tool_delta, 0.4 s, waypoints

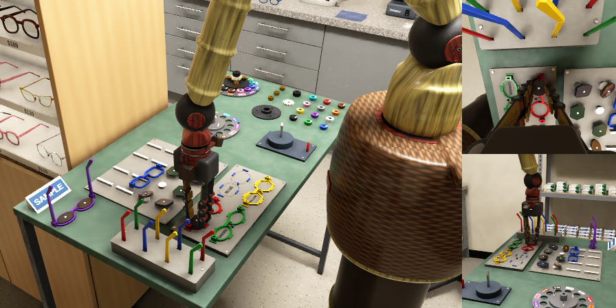R -56 726 827, 0 100 0, -86 0 50, 29. Base. Camera 754, 2 55 83, 100 -3 0

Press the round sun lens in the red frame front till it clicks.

R501502500500500500498 B501500500
